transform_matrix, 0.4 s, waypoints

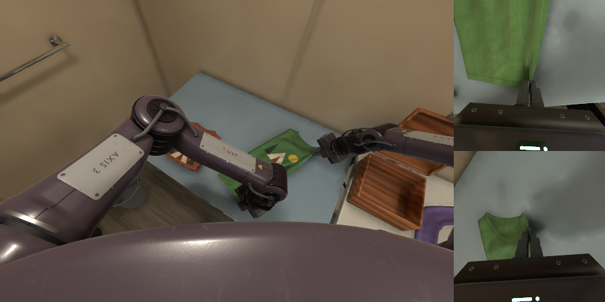R 498 -409 828, 35 22 -91, -77 -48 -41, 4. L 298 -80 829, 19 12 -98, -82 -52 -22, 3. Base. Camera 123 -7 1516, 50 -2 -86, -5 -100 0
right matrix: 0.530 -0.773 0.349 0.498 -0.848 -0.483 0.217 -0.409 0.001 -0.411 -0.912 0.828; gripper: 0.004
left matrix: 0.534 -0.824 0.188 0.298 -0.845 -0.521 0.118 -0.080 0.001 -0.222 -0.975 0.829; gripper: 0.003
base: 0.000 0.000 0.000

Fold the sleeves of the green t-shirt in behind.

right matrix: 0.529 -0.769 0.357 0.495 -0.848 -0.483 0.218 -0.411 0.005 -0.418 -0.908 0.826; gripper: 0.001
left matrix: 0.535 -0.824 0.189 0.295 -0.845 -0.522 0.119 -0.082 0.001 -0.223 -0.975 0.825; gripper: 0.001
